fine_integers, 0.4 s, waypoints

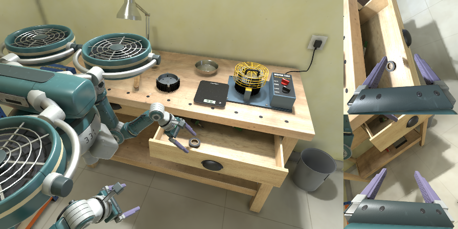R 274 -72 188, 18 67 -72, 78 -54 -32, 80. L 408 266 153, 57 20 -79, -16 -92 -35, 78. Camera 526 -406 905, -22 72 -66, 96 29 0
27352,-7235,18837,-22548,-10064,-6237,8000,40775,26580,15259,-27039,3731,-8244,7785

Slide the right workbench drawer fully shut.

27346,-7259,18826,-22548,-10062,-6242,8000,39347,20566,11185,-25052,7082,-6561,7785
